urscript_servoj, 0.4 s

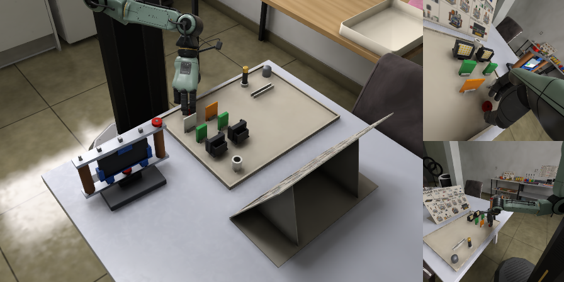R joints -63 -14 105 -36 -81 76, 329 243 808, 0 0 -100, 98 -18 0, 37, tips 19 28 149, 31 84 150, 8 84 150, -13 48 80. Torso joints 760. Base. Camera 1455 265 1778, -70 3 -71, 4 100 1
servoj([-1.1006, -0.2523, 1.8351, -0.6238, -1.4099, 1.3312])
rq_move(174)
set_thumb([0.019, 0.028, 0.149])
set_index([0.031, 0.084, 0.150])
set_middle([0.008, 0.084, 0.150])
set_ring([-0.013, 0.048, 0.080])
set_torso([0.760])
set_base([0.000, 0.000, 0.0000])

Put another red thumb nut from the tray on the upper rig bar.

servoj([-1.0984, -0.2440, 1.7798, -0.6285, -1.3703, 1.3572])
set_thumb([0.019, 0.029, 0.149])
